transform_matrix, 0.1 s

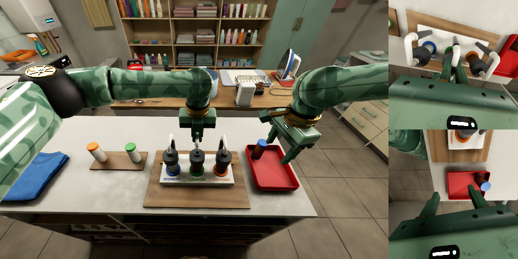R 395 -253 232, 0 0 -100, 98 20 0, 68. L 469 -8 200, 1 0 -100, -1 -100 0, 11. Base. Head 0 45. Camera 125 0 590, 71 1 -71, 1 -100 0
right matrix: -0.202 0.979 0.000 0.395 0.979 0.202 0.000 -0.253 0.000 0.000 -1.000 0.232; gripper: 0.068
left matrix: 1.000 -0.009 0.009 0.469 -0.008 -1.000 -0.005 -0.008 0.009 0.005 -1.000 0.200; gripper: 0.011
base: 0.000 0.000 0.000
head: 0.007 0.786

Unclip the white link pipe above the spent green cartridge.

right matrix: -0.202 0.979 0.000 0.395 0.979 0.202 0.000 -0.253 0.000 0.000 -1.000 0.233
left matrix: 1.000 -0.009 0.007 0.466 -0.009 -1.000 -0.004 0.000 0.007 0.004 -1.000 0.237; gripper: 0.000
head: 0.005 0.786
